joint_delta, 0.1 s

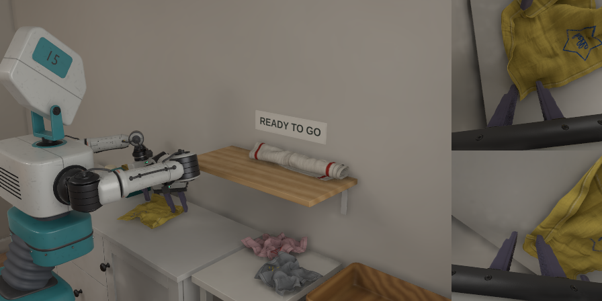R joints 93 13 -105 85 -109 61 -138, 576 13 72, 41 15 -90, -58 80 -13, 40. L joints 74 37 -70 74 -98 84 -55, 584 206 72, 9 -21 -97, -100 -2 -9, 40. Torso joints 302. Base. Camera -529 -1360 839, 68 68 -29, 71 -71 -1

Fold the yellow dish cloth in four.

R523508513521518521502494 L521503507506510525506494 B500500500
